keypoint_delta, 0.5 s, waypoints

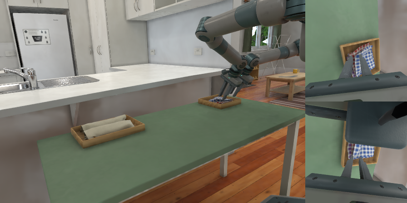R 541 338 1410, -27 89 37, -47 -46 75, 22. L 449 338 1350, -22 89 40, -48 -46 75, 25. Base. Camera 413, -1 25 97, 100 5 0

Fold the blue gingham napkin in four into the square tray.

R507449490527512461512516485 L501449487510517480522510461 B500500500
